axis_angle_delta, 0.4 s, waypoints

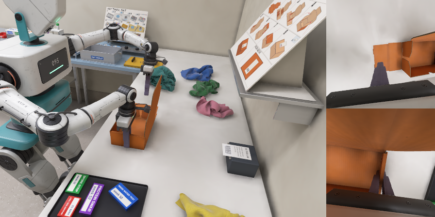R 484 -78 19, 0 0 -100, 0 -100 0, 9. L 486 290 91, -2 -19 -98, 9 -98 18, 0. Base. Camera 717 -814 695, -10 84 -53, 98 16 8

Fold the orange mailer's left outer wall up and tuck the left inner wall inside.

right position: 0.0 0.0 -0.1; rotation: -0.99 -0.08 -0.12 0.2; gripper: 0.7
left position: 0.3 3.6 -5.8; rotation: 0.20 -0.36 -0.91 5.6
base: 0.0 0.0 0.0
